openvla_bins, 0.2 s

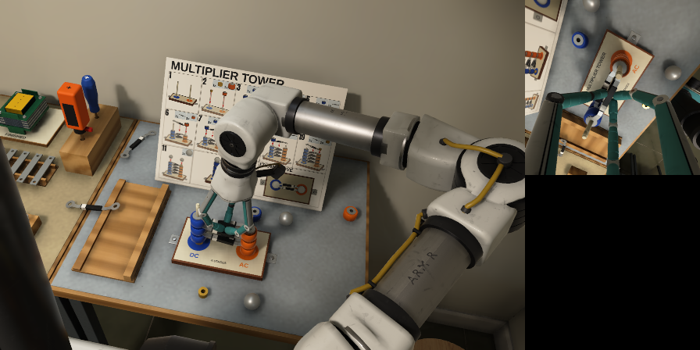R -76 106 931, -17 60 78, -22 75 -62, 8, tips 0 -16 199, 7 4 198, -5 4 198. Base. Camera 870, 9 -67 -74

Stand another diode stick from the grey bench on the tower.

129 125 125 128 128 128 16 128 126 128 130 129 128 126 129 128 128 128 128
